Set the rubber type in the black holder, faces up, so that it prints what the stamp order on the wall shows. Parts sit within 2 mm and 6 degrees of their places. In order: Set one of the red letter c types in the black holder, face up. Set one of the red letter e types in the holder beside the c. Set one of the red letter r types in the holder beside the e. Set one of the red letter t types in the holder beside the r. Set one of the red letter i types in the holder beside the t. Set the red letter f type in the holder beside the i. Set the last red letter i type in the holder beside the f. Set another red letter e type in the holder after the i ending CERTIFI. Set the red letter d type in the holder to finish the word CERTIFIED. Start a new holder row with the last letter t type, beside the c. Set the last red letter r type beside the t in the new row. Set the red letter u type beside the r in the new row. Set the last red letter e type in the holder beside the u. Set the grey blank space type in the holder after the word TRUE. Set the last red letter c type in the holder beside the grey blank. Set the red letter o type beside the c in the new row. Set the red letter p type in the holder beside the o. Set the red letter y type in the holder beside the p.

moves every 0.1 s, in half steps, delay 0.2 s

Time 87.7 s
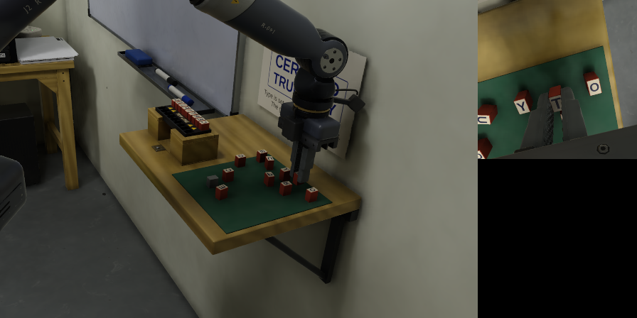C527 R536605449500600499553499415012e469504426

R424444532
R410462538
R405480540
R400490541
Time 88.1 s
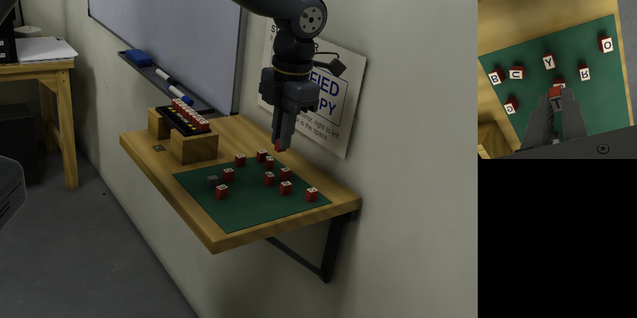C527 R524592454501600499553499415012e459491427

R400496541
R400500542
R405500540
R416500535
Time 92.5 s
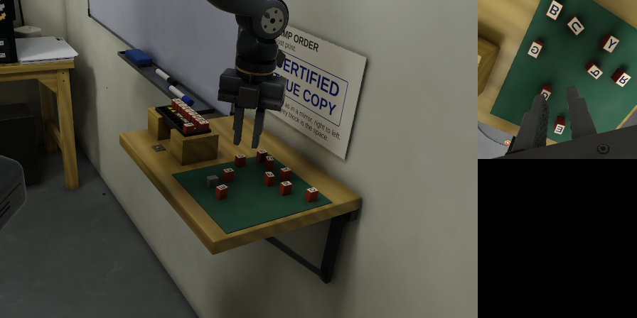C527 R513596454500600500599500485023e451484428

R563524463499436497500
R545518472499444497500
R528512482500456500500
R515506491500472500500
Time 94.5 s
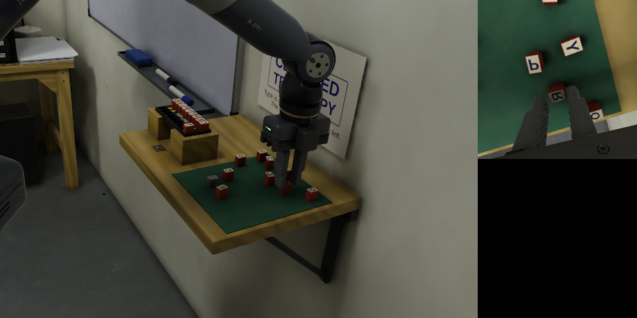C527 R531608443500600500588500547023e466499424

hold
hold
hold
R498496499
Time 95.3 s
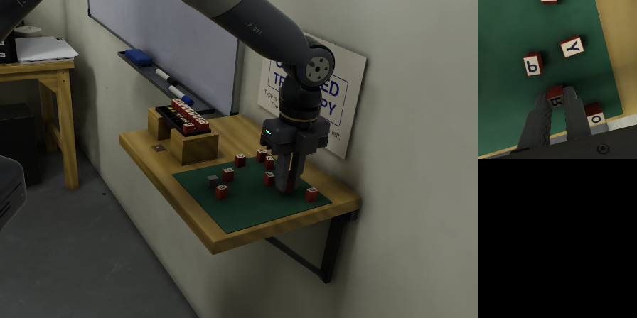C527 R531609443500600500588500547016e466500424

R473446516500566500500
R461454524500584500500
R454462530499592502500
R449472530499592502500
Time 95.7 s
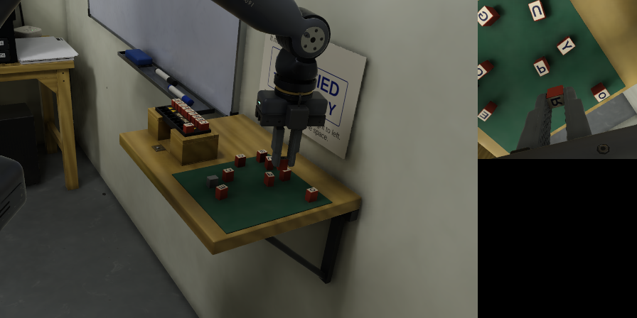C527 R527597446501600500599499511016e461493424

R446480533500594500500
R445484534500596500500
R445490534499594502500
R445492534499594502500
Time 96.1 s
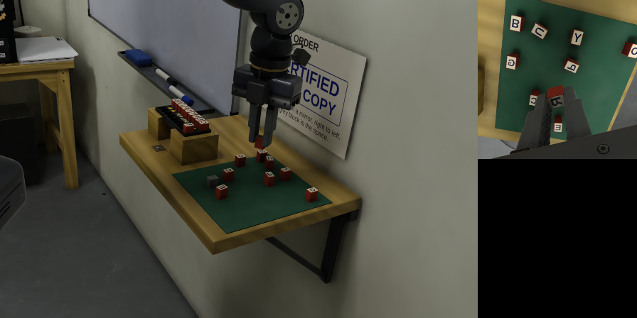C527 R516592453501600499583499444016e453485426

R443494534500594500500
R443496534500594500500
R445498534500594500500
R445500534500594500500
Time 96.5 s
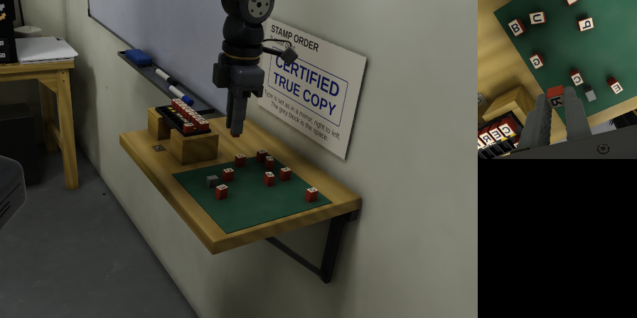C527 R504590461500600499526499404016e446481429

R444500536500596500500
R445500534500592500500
R445500534500588500500
R448500532500580500500
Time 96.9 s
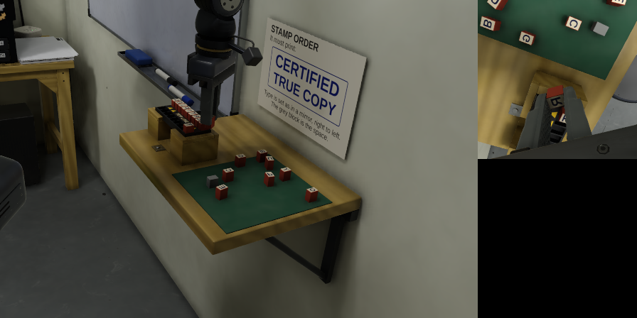C527 R492591469500600499457499410016e440478432

R461500524500560500500
R476500513502538501500
R488500508502520501500
hold
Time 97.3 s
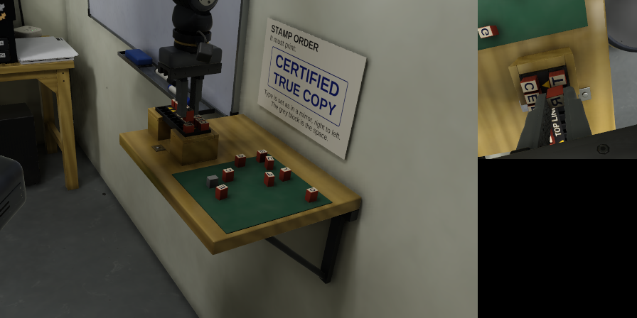C527 R482591475500600500418500443016e434476435

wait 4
R501500498
hold
hold
hold
R499510497500502500500
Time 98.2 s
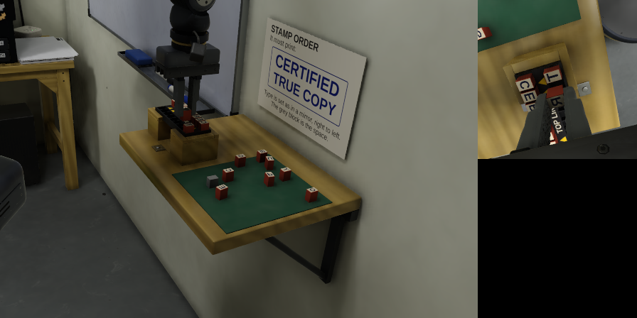C527 R481591476499600500415500447016e434476435

R498522495
R499524497
R498520499
R498514499
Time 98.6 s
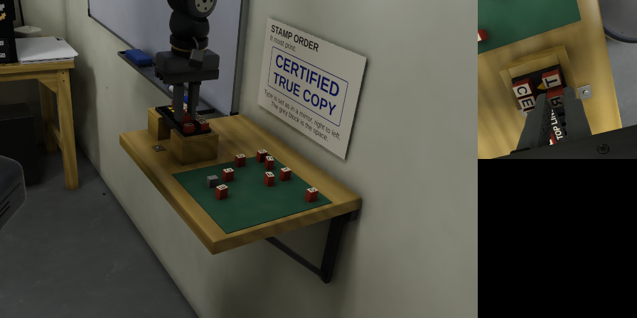C527 R481594475499600500415500448016e435477436

R501510498
hold
hold
hold
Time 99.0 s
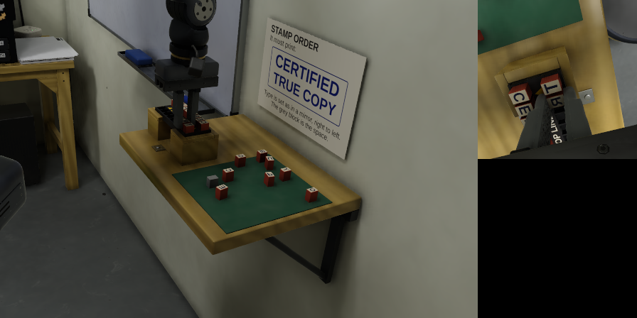C527 R481597475499600500415500448016e436478437

R498500499500500500510
R498500499500500500507
hold
hold
R500490500
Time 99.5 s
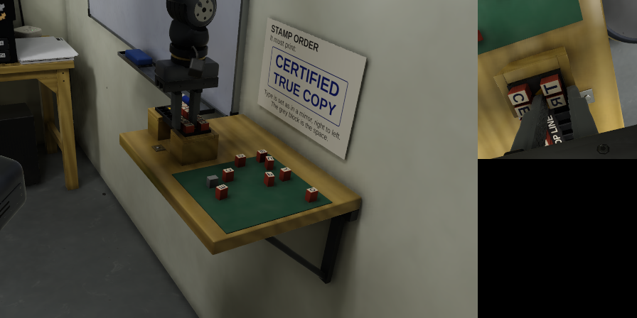C527 R481597475499600500415500448026e437478437

R500476500
R512462497500490500500
R534454493500472500500
R558468489500454500500
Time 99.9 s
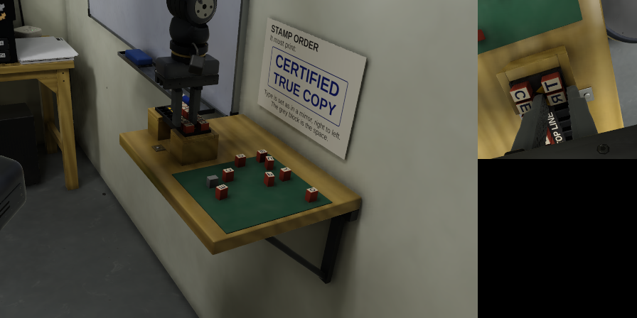C527 R481595475499600500415500448023e436477436

R577498484500444500500
R586524484500440500500
R588534485500438500500
R586536484500438500500
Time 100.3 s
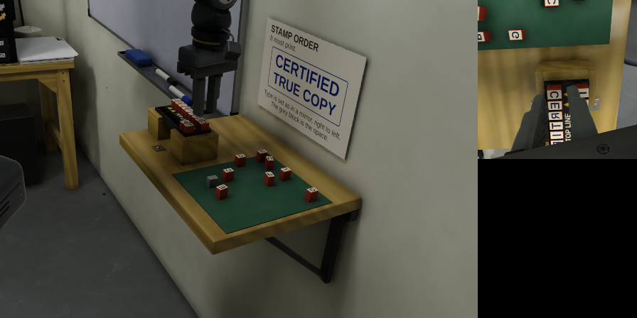C527 R493589473499600500435500424023e440479434

R586538484501438498500
R581536486501438498500
R569532487501438498500
R552524491501444498500
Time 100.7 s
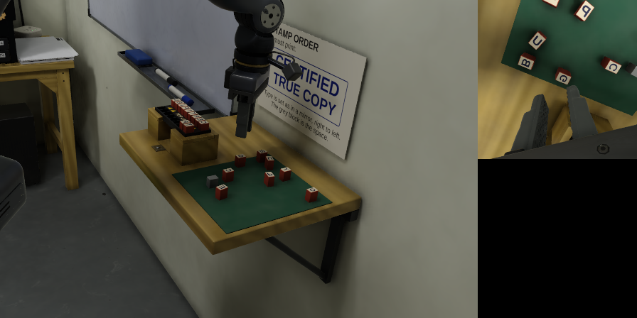C527 R510596470499600499471499404023e453490436

R534514493501456498500
R518506495500472500500
R505500498500488500500
hold
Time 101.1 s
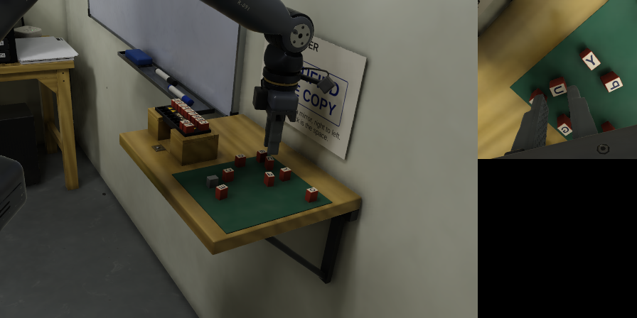C527 R525603468500600499517499401023e461499436

hold
hold
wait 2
R496498500
hold
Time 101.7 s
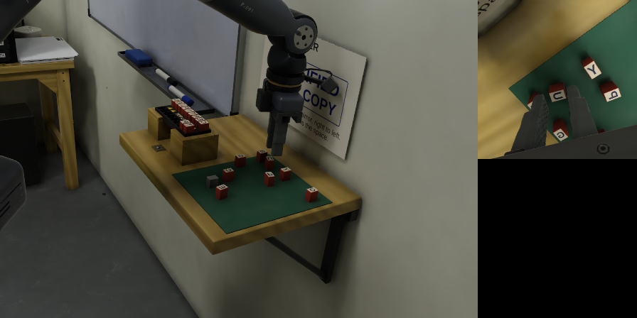C527 R526603467500600499522499403023e462500436

hold
hold
R498514499
R501530498
R501530498
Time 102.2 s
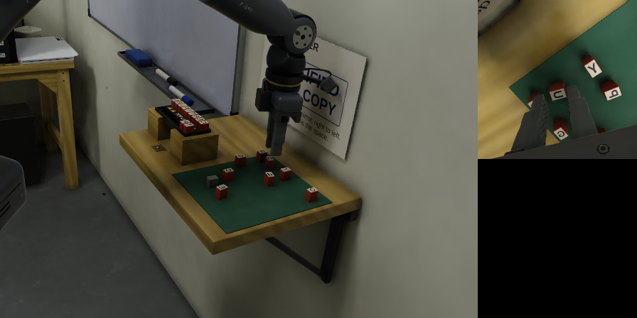C527 R526603468500600499522499402023e462500436

R498522499
R498514499
R498506499500500500477
hold
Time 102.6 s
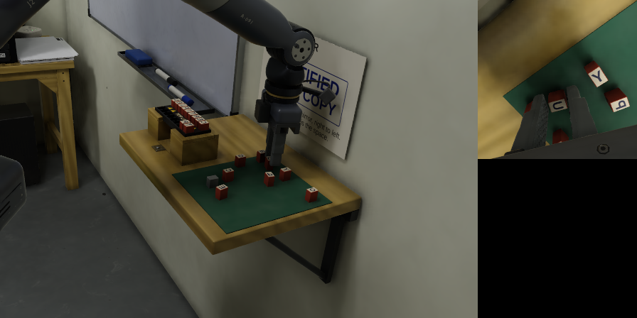C527 R526609467500600499522499402023e464503437

hold
hold
R498496499
R498484499
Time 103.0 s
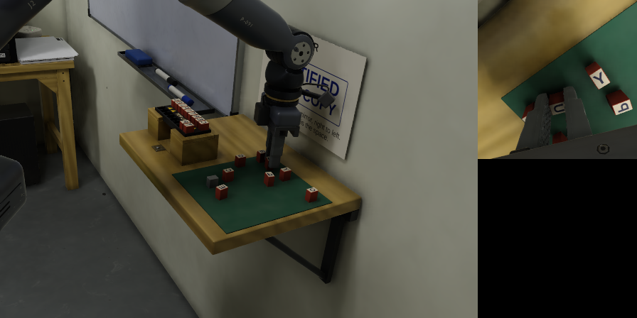C527 R526610467500600499522499402017e464504437

R497468501500498500500
R488446503500482500500
R473430506500460500500
R454434510500438500500
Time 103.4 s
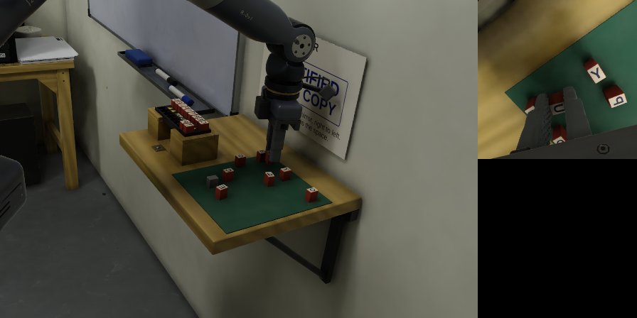C527 R525606468499600499524499403017e463502436

R439448514500422500500
R428464518500416500500
R421476519502416501500
R417486519502414501500
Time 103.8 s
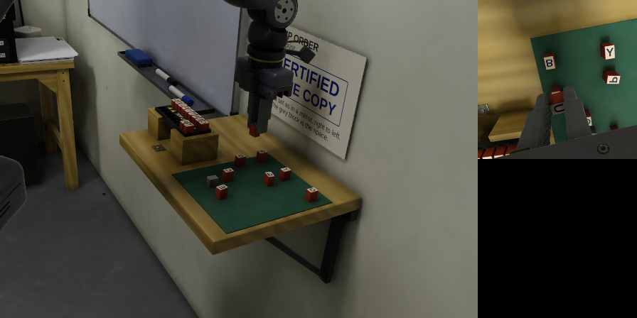C527 R517594470500600499562499422017e454491435

R417492518500414500500
R419498518500414500500
R419500518499416502500
R422500517499418502500
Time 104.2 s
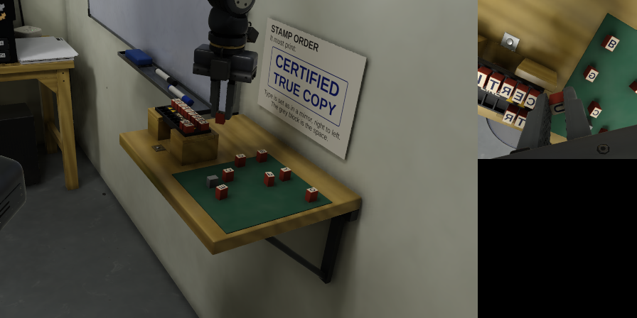C527 R499590474501600500597499476017e443482436

R433500516500424500500
R453500512502442501500
R471500507502462501500
R488500503500480500500
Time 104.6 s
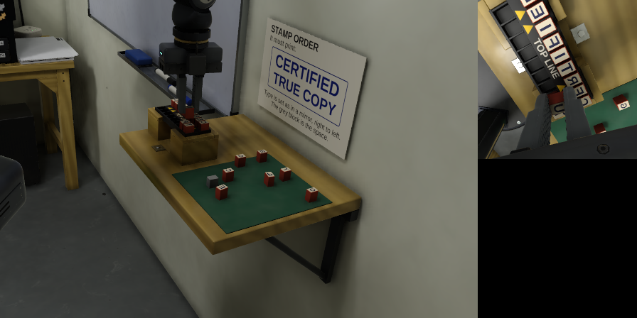C527 R481591479501600499591499542017e434477437

hold
hold
hold
hold
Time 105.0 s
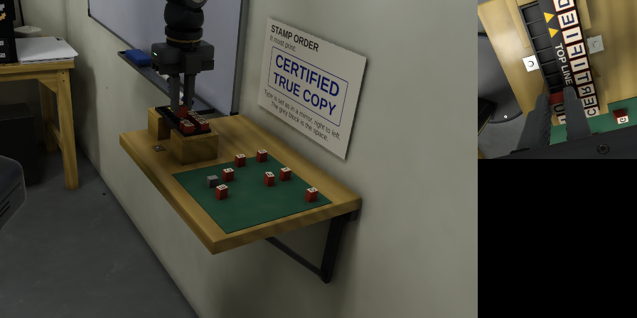C527 R479591479501600500585500553017e432476437

hold
R501500498
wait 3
R499512497
R498524495
R498524495
R499518497
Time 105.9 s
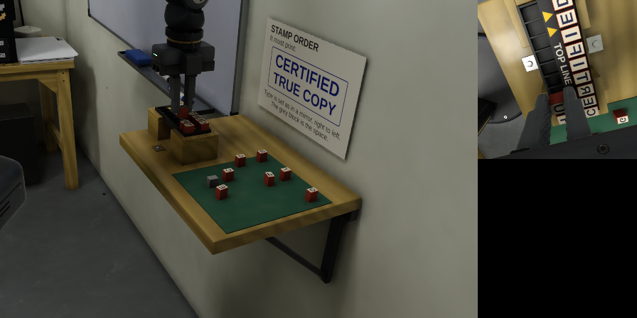C527 R479591479501600500585499553017e433476437

R498514499
R498510499
hold
hold
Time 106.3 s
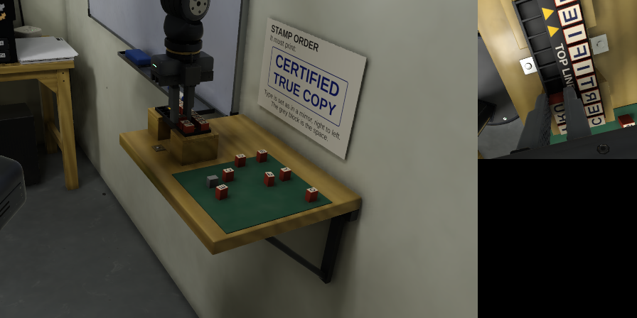C527 R479596479501600500585500553017e435478439

R501500498
hold
R500500500500500500510
R498500499500500500507
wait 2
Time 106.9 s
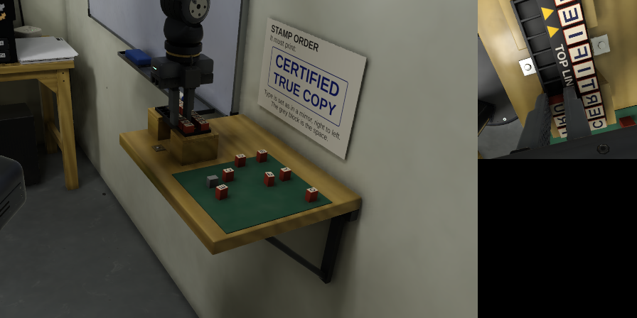C527 R479597479501600500585500553020e435479439

R501496498
R501484498
R502470496
R510458478500496500500
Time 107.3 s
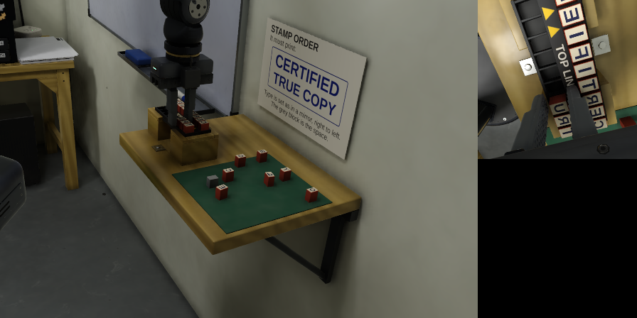C527 R479597479501600500585500553024e435478439

R522456457500494500500
R534480434500494500500
R543510419500494500500
R546528413500494500500
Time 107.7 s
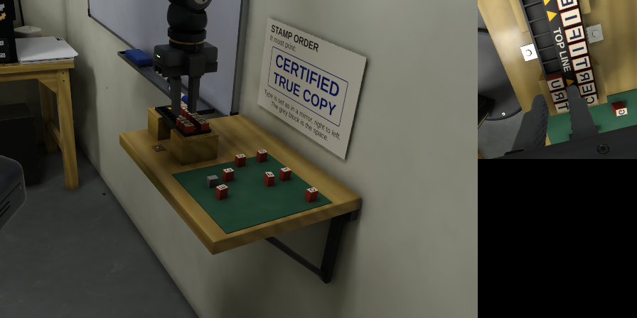C527 R481589474501600500584500555024e433475434

R546536413500492500500
R545540415500492500500
R542540418500494500500
R536532431498494499500
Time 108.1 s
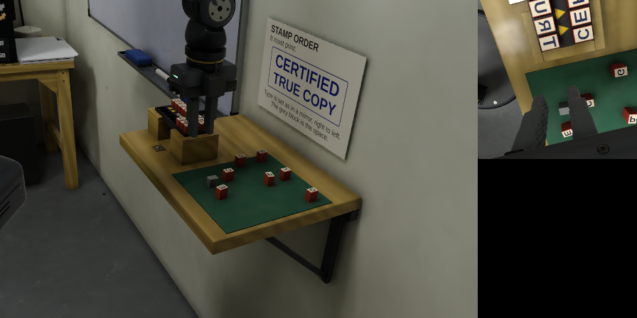C527 R491594456500600500581500559024e439476427

R530526443499492497500
R520516461501492498500
R511508476500494500500
R505504489
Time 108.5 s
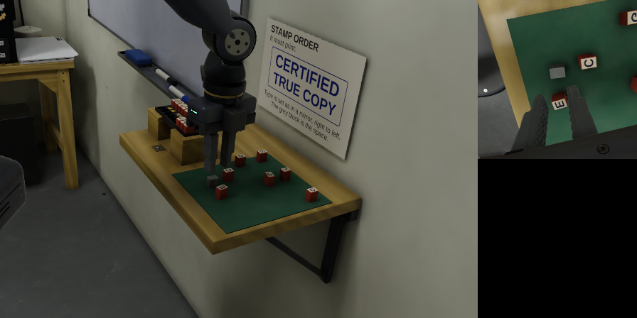C527 R500602440500600500577500564024e448480421

hold
hold
hold
hold
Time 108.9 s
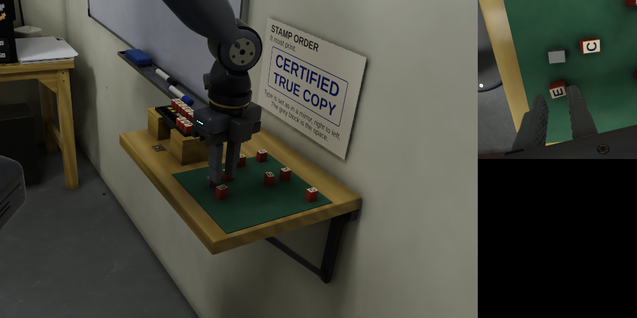C527 R501603437500600500575500566024e449481420

hold
R497498501
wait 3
R498516499
R497530501
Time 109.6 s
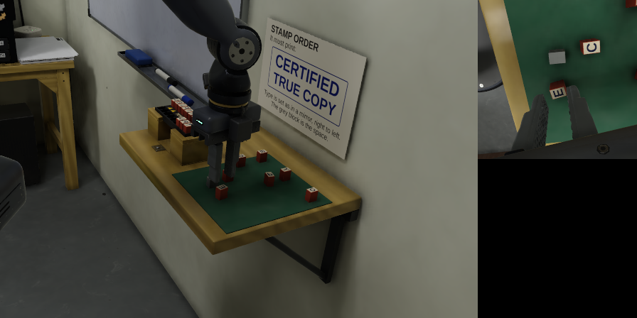C527 R501603437500600500575500566024e449480420

R497532501
R500522500
R500514500
R500506500500498500477
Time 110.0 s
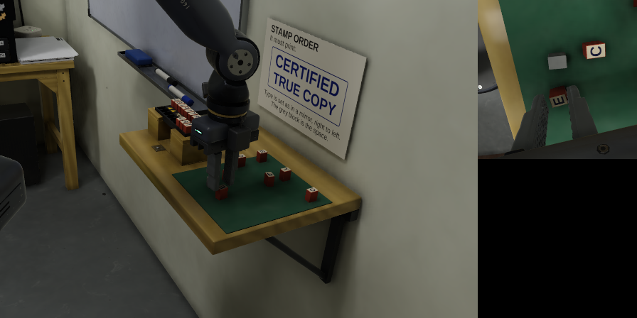C527 R501607437500600500575500566024e452483421

hold
hold
hold
R498496499
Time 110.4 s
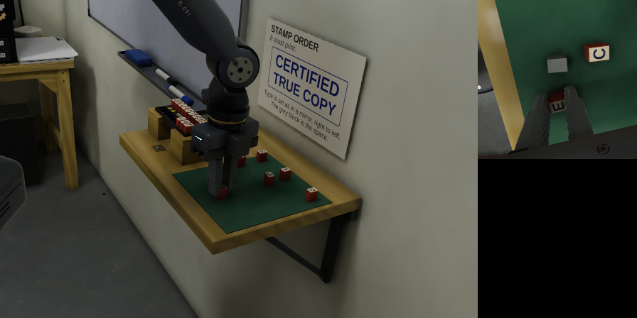C527 R501610437500600500575500566018e453484421

R498484499
R499468502501502498500
R496446509501504498500
R486428520500506500500
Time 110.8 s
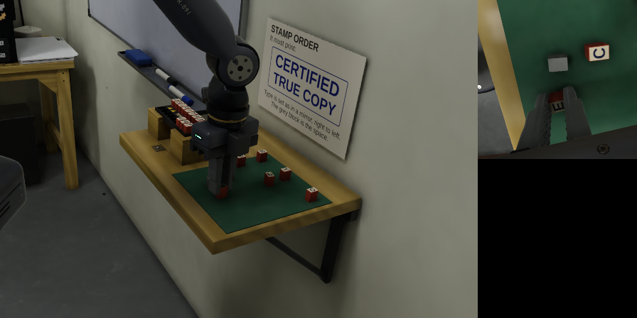C527 R501609437500600500575500566016e452483421

R471428550499506502500
R454440582499506502500
R446466601500508500500
R441484607500508500500
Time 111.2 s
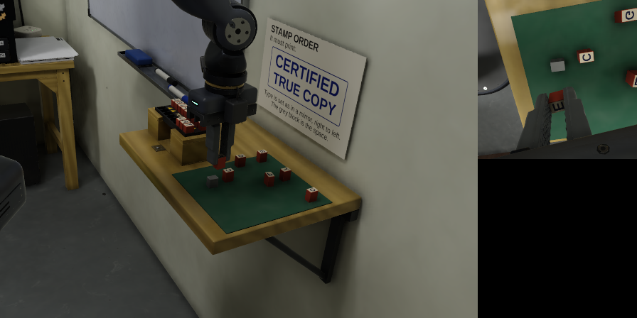C527 R498595443501600500578499563016e443476421

R443498602500506500500
R446502601502506501500
R455502581502508501500
R465502563502508501500
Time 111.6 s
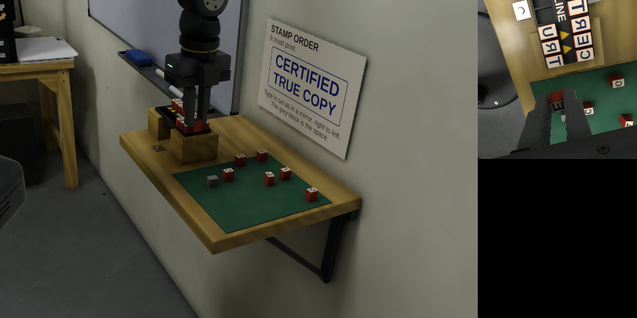C527 R486590466501600499581500559016e435474430

R477502542500508500500
R487502525500506500500
R493500510
hold
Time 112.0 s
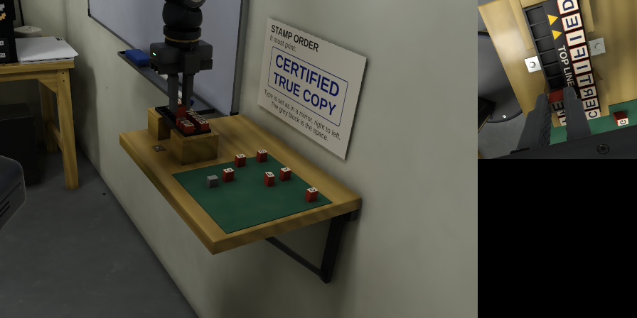C527 R478591480501600500584499555016e432476437

hold
R501498498
hold
hold
hold
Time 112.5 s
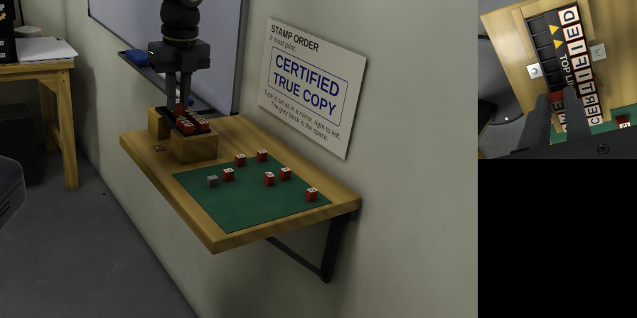C527 R477591482501600500585499553016e432476438

R501498498
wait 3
R498512499
R498524499
R498524499
R499520497
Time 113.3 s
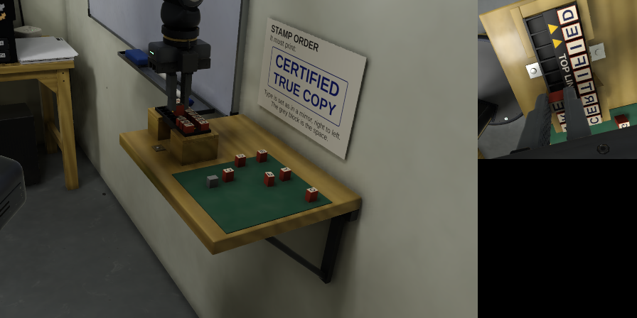C527 R477592482501600500585499553016e432477438

R501514498
R500510500
hold
hold
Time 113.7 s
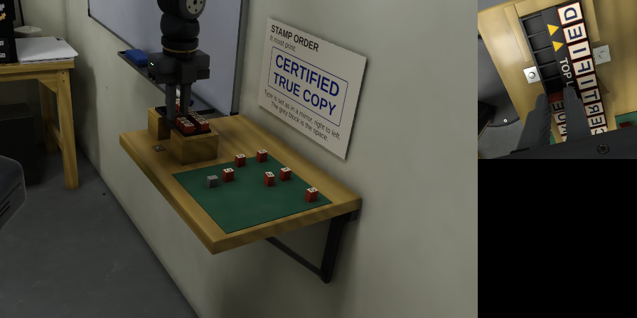C527 R477596482501600500585499553016e434478440

R499500497
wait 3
R498500499500502500510
R498500499500502500507
R500500500500500500500
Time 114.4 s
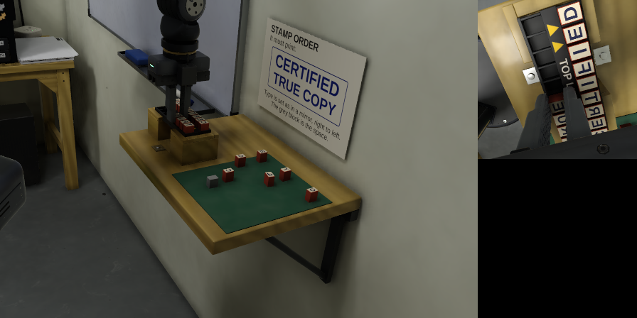C527 R477597482501600500585499553016e434479440

hold
R501492498
R499478497
R505462489
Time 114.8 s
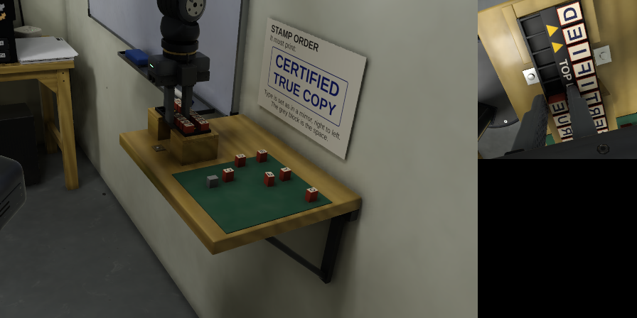C527 R477597482501600500585499553023e434479441

R516452470
R527466451500502500500
R532498438
R538520431
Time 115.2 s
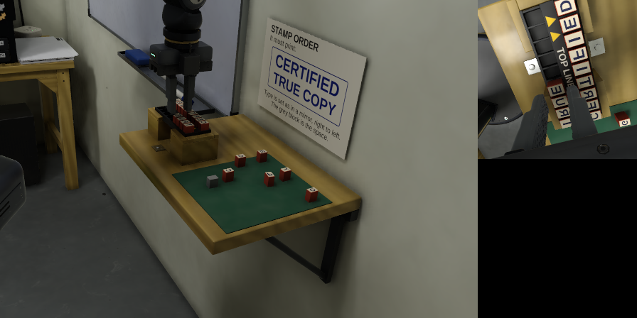C527 R479590479501600500585499553023e432475436

R539530432500502500500
R537536433
R536538431500502500500
R536534435
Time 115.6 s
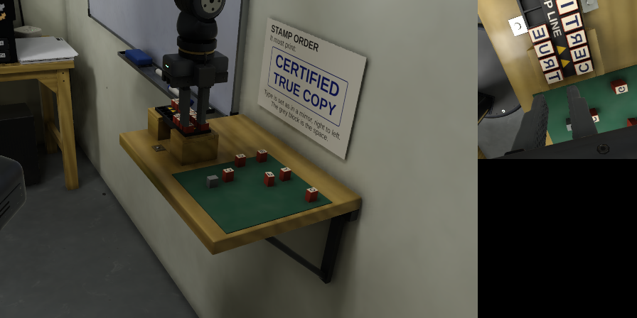C527 R487593465500600500586499551023e437476431

R531530442498502499500
R525524454
R515516472
R507508485501502498500
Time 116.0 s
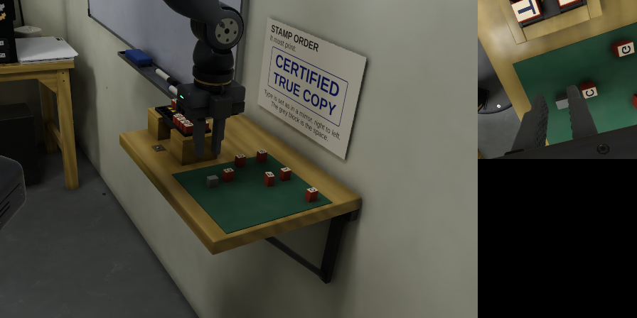C527 R495601451500600500587500550023e445479426

R503502493
hold
hold
hold
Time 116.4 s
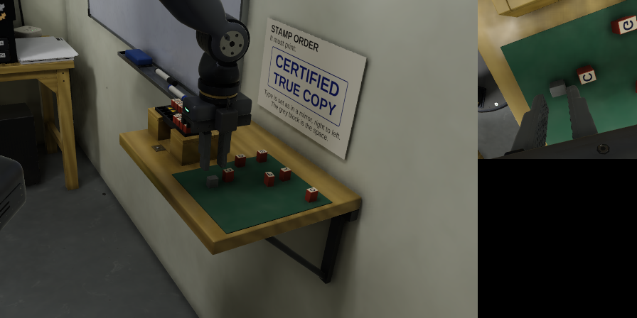C527 R497603446501600500587499549023e447480425

hold
hold
R497498501
hold
R497500501
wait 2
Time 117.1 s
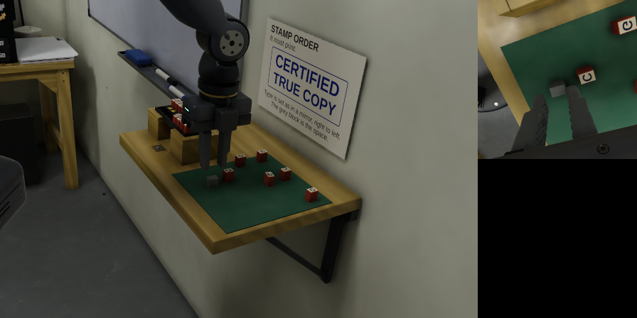C527 R497603446501600500587499549023e447480425

R500516500
R500530500
R500530500
R498522499
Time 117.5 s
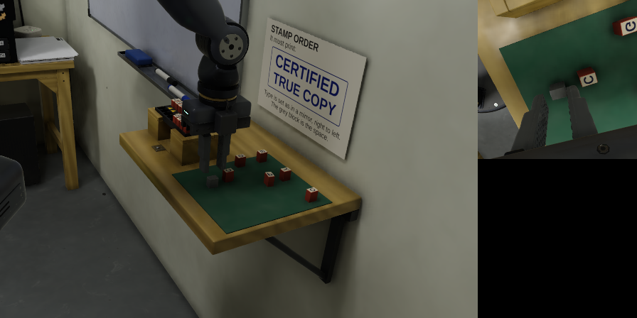C527 R497606447501600500587499549023e448481425

R498514499
R498506499
hold
R498500499500500500477
